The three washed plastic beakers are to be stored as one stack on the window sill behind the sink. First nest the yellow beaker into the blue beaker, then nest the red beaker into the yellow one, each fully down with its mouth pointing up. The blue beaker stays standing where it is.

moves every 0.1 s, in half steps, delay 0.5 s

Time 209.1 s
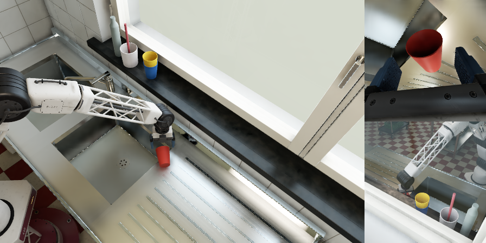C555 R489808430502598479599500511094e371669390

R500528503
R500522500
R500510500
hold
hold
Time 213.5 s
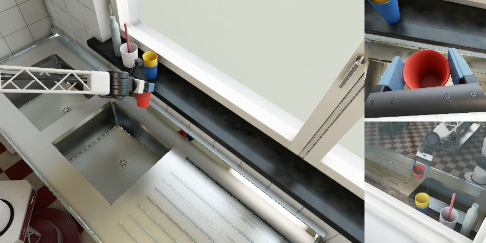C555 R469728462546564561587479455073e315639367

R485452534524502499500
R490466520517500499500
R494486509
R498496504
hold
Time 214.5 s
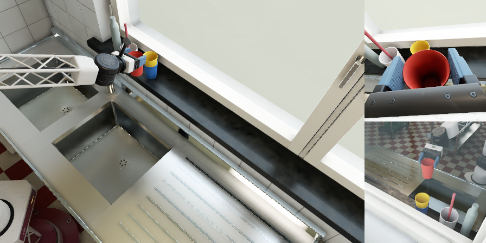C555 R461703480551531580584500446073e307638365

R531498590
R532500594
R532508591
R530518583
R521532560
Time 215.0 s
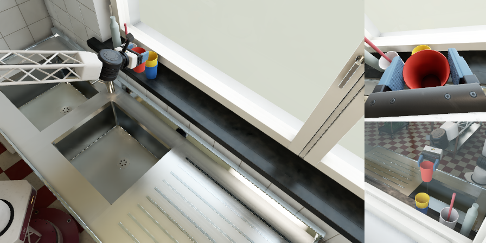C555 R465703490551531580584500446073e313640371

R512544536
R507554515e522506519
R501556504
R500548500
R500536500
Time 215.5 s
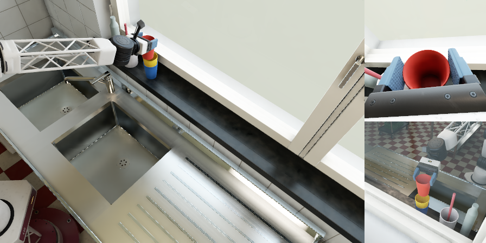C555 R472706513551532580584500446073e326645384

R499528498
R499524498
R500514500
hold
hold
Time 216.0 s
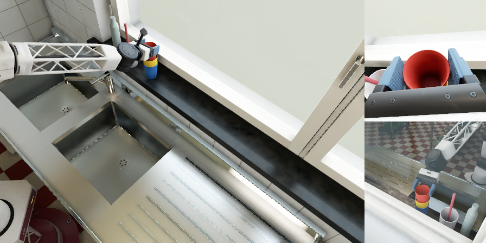C555 R473719515551531580584500446073e330647388

R500504500501500502515
hold
hold
hold
hold
hold
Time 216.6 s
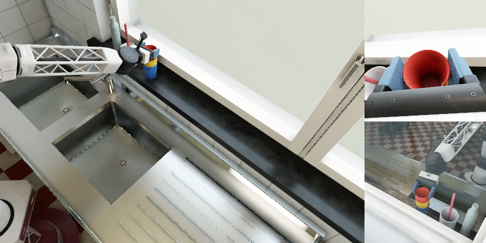C555 R473722515551531580584500446073e331648388

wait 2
R495492494
R491484484500500500506
R480468470496500501500
R474460459492500503500
R472452456489500506500
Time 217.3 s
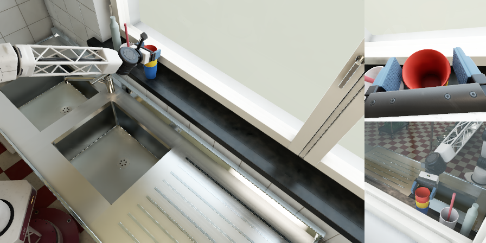C555 R473722515551531580584500446088e331648388

R472460456486502511500
R472458456484500512500
R472456456483500511500
R472460456483500511500
R477468467486500508500
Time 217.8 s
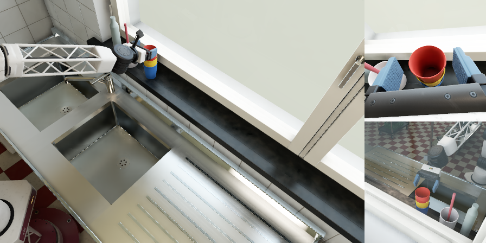C555 R468714507550536579584500446094e323643381

R487480480492500506500
R494490489495500504500
hold
hold
hold
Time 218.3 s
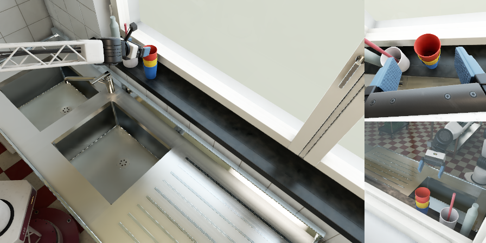C555 R461704496547550573584500446094e314639374

hold
hold
hold
hold
hold
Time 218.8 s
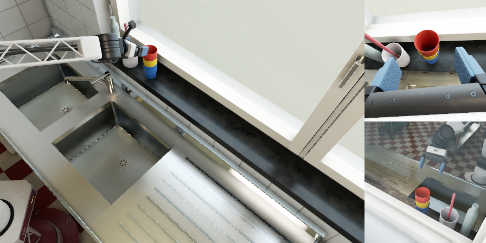C555 R460702494546553571584500446094e312639372

hold
hold
hold
hold
hold
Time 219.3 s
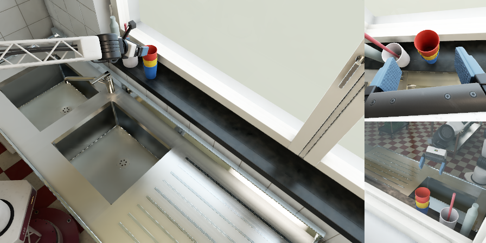C555 R460702494546553571584500446094e312639372

done
